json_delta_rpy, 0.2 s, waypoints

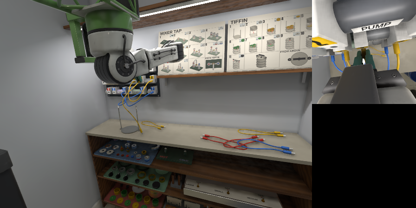R 898 202 379, 55 -1 -83, -1 -100 0, 14. Base. Camera -94 -295 476, 90 34 -26, 33 -94 -7

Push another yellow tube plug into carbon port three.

{"arm": {"position": {"x": 1.7, "y": -1.1, "z": -0.7}, "rotation": {"roll": 0.0, "pitch": -2.4, "yaw": -0.4}, "grip": 0.00}, "base": {"forward": 0.4, "left": 0.0, "turn_left": 0.0}}
